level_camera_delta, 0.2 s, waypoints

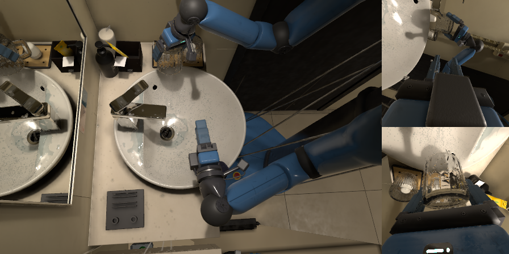R -19 732 515, -30 95 6, -81 -22 -55, 92. L 79 655 217, -13 21 97, -7 -98 20, 28. Camera 909, 7 95 32, 100 -8 0

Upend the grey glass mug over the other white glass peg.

R486508553526487503468 L500500500
